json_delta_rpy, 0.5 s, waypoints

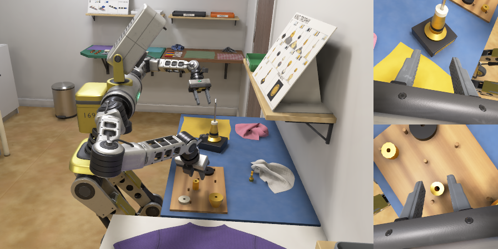R 350 -235 70, 22 45 -87, 90 -44 0, 36. L 400 274 174, 23 -73 -64, -96 -29 0, 47. Base. Camera 284 -1310 751, 2 91 -41, 100 -1 2

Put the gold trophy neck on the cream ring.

{"right": {"position": {"x": 0.0, "y": 0.2, "z": -34.0}, "rotation": {"roll": 0.0, "pitch": -0.1, "yaw": -0.2}}}
